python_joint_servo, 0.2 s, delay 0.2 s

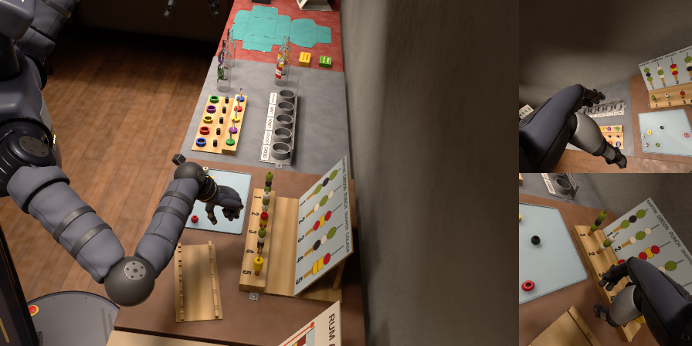R joints 53 55 -65 119 42 -69 50, 516 -195 980, 0 0 -100, 98 21 0, 30, tips 15 25 124, 24 69 126, 6 70 125, -10 40 66, -21 39 60. L joints 139 21 -88 80 100 -98 60, 491 54 1453, 0 0 -100, -100 0 0, 96, tips 15 12 123, 21 -106 124, 4 -106 125, -13 -107 122, -28 -104 102. Torso joints 772. Base. Camera 195 -1145 1977, 31 71 -64, 94 -33 9
right.servo_j([0.933, 0.960, -1.129, 2.073, 0.735, -1.209, 0.876])
right.gripper.move(0.030)
right.move_thumb(0.015, 0.025, 0.124)
right.move_index(0.024, 0.069, 0.126)
right.move_middle(0.006, 0.070, 0.125)
right.move_ring(-0.010, 0.040, 0.066)
right.move_little(-0.021, 0.039, 0.060)
left.servo_j([2.422, 0.367, -1.540, 1.399, 1.744, -1.706, 1.047])
left.gripper.move(0.096)
left.move_thumb(0.015, 0.012, 0.123)
left.move_index(0.021, -0.106, 0.124)
left.move_middle(0.004, -0.106, 0.125)
left.move_ring(-0.013, -0.107, 0.122)
left.move_little(-0.028, -0.104, 0.102)
torso.move(0.772)
base.move(0.000, 0.000, 0.000)

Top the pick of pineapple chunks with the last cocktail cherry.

right.servo_j([0.854, 0.763, -1.218, 2.104, 0.500, -1.326, 1.051])
right.gripper.move(0.031)
right.move_thumb(0.015, 0.023, 0.124)
right.move_index(0.024, 0.070, 0.125)
right.move_ring(-0.010, 0.040, 0.067)
